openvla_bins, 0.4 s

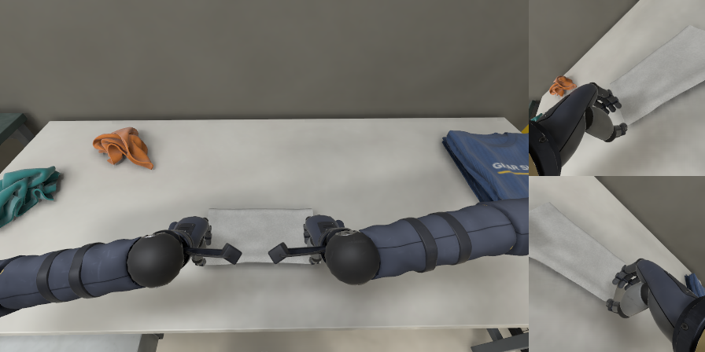R 107 167 567, 0 67 74, -1 -74 67, 31, tips 15 23 124, 21 70 125, 4 70 125, -13 71 121, -28 73 109. L -137 169 565, 0 67 74, 1 74 -67, 32, tips 15 -23 124, 21 -70 126, 4 -70 125, -12 -71 121, -28 -73 109. Base. Head 0 48. Camera 1416, 0 -67 -74

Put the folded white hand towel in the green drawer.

127 128 130 129 127 127 115 128 122 128 128 134 128 128 134 128 128 134 128 128 134 128 130 128 131 129 129 129 112 128 133 128 128 122 129 128 123 128 128 122 128 128 122 128 128 128 128 128 128
